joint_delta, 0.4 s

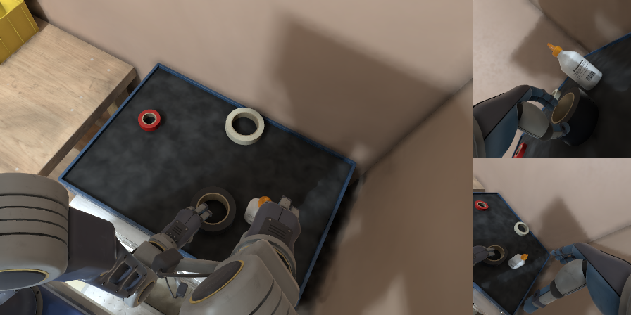R joints 10 -19 -14 112 12 53 -29, 518 -244 394, 0 0 -100, 100 0 0, 81, tips 13 -10 103, 18 89 104, 3 90 105, -11 90 102. L joints -40 34 10 144 43 -69 -6, 567 -117 67, 50 -7 -87, -86 12 -50, 34, tips 13 -16 104, 20 -63 105, 5 -63 105, -8 -34 56. Torso joints 635. Camera 404 -229 850, 41 14 -90, 48 -88 8

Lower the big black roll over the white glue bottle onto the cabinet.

L496567494488481456534489t500496500i500507500m500507500r500500499
